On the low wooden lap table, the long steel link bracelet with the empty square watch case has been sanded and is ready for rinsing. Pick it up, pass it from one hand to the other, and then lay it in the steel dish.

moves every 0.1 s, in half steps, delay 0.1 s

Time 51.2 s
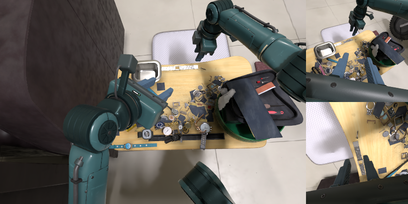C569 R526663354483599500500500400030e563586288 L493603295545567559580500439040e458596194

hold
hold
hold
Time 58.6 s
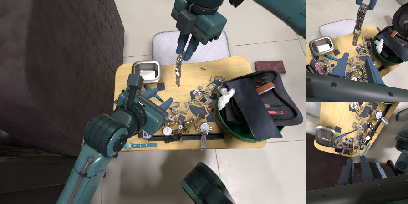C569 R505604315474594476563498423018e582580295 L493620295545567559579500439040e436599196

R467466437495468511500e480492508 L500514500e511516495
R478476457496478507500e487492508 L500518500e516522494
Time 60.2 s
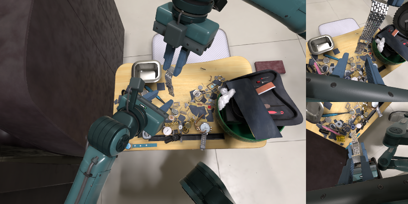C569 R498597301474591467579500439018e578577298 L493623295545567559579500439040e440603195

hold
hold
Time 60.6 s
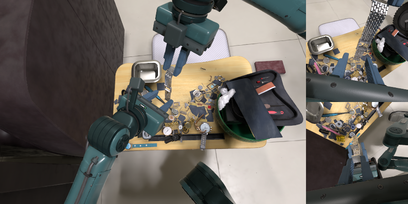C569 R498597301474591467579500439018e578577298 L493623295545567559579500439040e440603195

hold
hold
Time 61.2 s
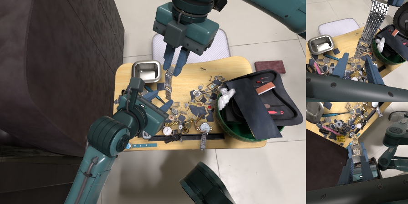C569 R498597301474591467579500439018e578577298 L493623295545567559579500439040e440603195

hold
hold
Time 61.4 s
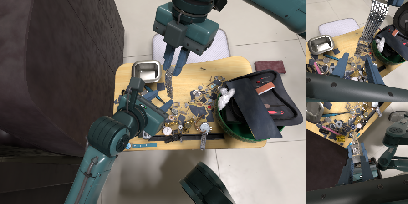C569 R498597301474591467579500439018e578577298 L493623295545567559579500439040e440603195

hold
hold
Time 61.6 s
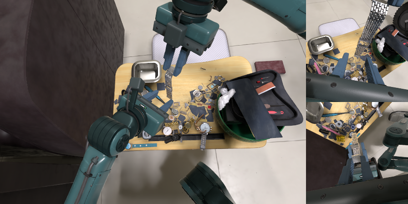C569 R498597301474591467579500439018e578577298 L493623295545567559579500439040e440603195

hold
L511514509500500500496
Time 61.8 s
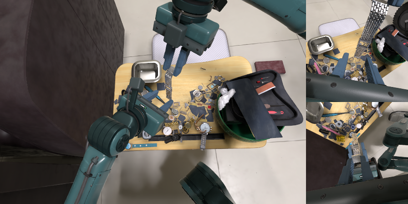C569 R498597301474591467579500439018e578577298 L493623295545567559579500439040e440603195

L520528520
L525530524
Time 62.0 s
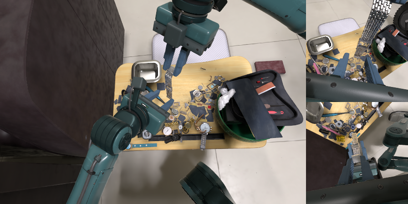C569 R498597301474591467579500439018e578577298 L495626296545567559579500439036e441603195

L524528521
L518522517
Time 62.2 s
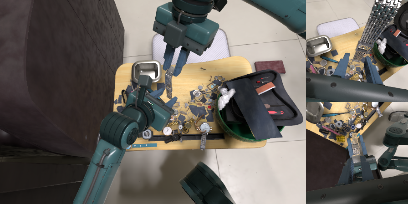C569 R498597301474591467579500439018e578577298 L498629299545567559579500439036e444603197

L508514510
L502504504
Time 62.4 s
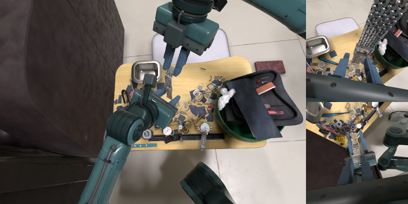C569 R498597301474591467579500439018e578577298 L499631301545567559579500439036e447604198

L502500501
hold
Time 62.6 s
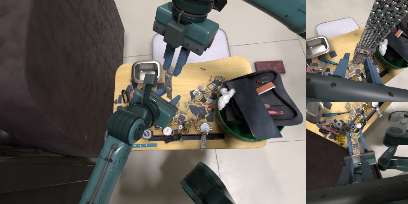C569 R498597301474591467579500439018e578577298 L500631301545567559579500439036e447604199

L500500500500500500464
hold
hold
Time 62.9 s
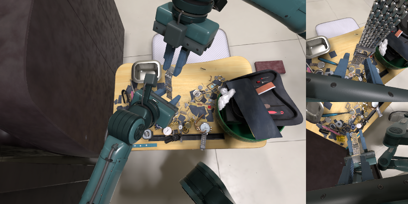C569 R498597301474591467579500439018e578577298 L500631301545567559579500439036e447604199

hold
R500500500
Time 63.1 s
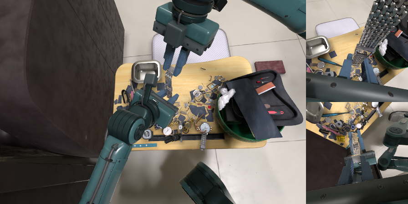C569 R498597301474591467579500439018e578577298 L500631301545567559579500439019e447604199

hold
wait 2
R513508513
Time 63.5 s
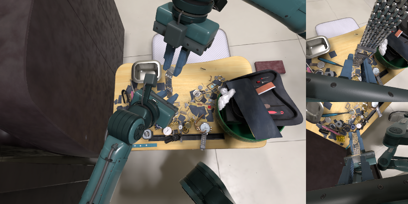C569 R498597301474591467579500439018e578577298 L500631301545567559579500439019e447604199

R526518529
R539534543
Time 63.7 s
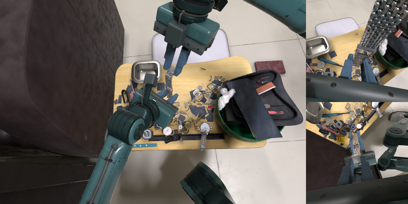C569 R500598303474591467579500439018e579577297 L500631301545567559579500439019e447604199

R548552554
R543570550
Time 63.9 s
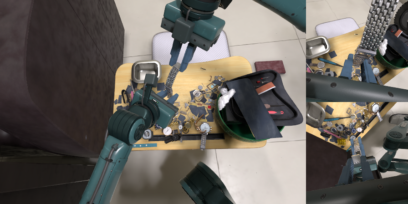C569 R503601307474591467579500439018e583576296 L500631301545567559579500439019e447604199

R534584539
R521592523
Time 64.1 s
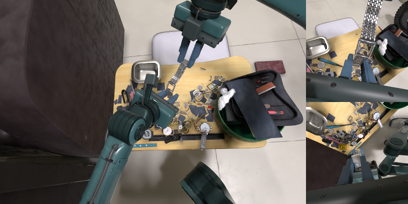C569 R508609313474590467579501439018e586577295 L500631301545567559579501439019e447604199

R511592509
R503576499
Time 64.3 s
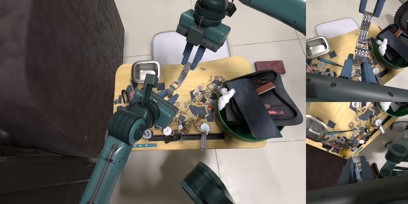C569 R511619316474591467579500439018e588578293 L500631301545567559579500439019e447604199

R499552494500500500516
R498526496
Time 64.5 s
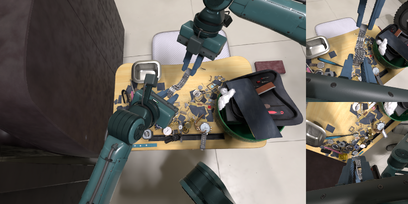C569 R511627316474591467579500439018e588581292 L500631301545567559579500439019e447604199

hold
hold
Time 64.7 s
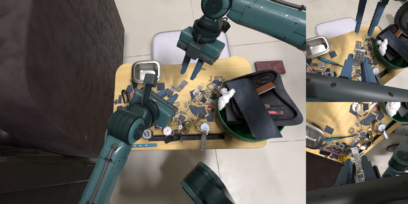C569 R511631316474590467579500439029e588582292 L499631301545567559579500439019e447604199

R502498501
R508484510
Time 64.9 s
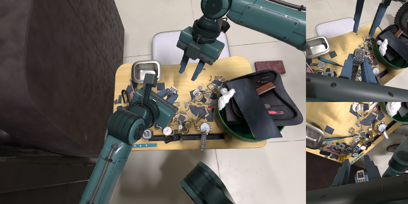C569 R511631316474591467579500439034e588582292 L500631301545567559579500439019e447604199

R513470523502498501500
R513468542511492505500
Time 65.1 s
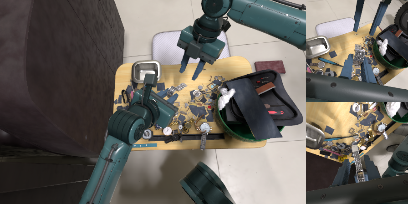C569 R512629317474591467579500439034e588581292 L500631301545567559579500439019e447604199

R504482555522486510500
R486520553534482518500
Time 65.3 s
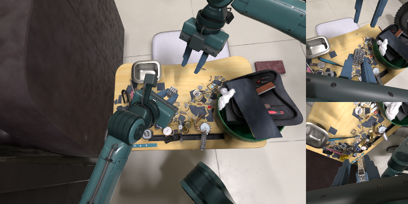C569 R513626321473591469581504441034e588580293 L500631301545567559579500439019e447604199

R467556546541478522500
R458570542545474523500
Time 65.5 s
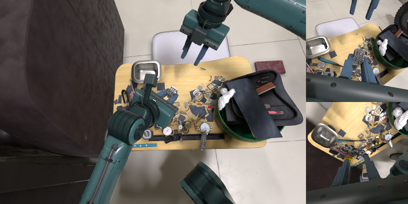C569 R512627327469593479584516448034e588580293 L500631301545567559579500439019e447604199

R456570541545474523500
R457572539545474523500e498528489
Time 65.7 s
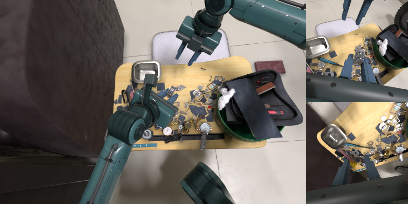C569 R508635332463593491587530460034e588583291 L500631301545567559579500439019e447604199

R457574539545476523500
R455574535541478522500
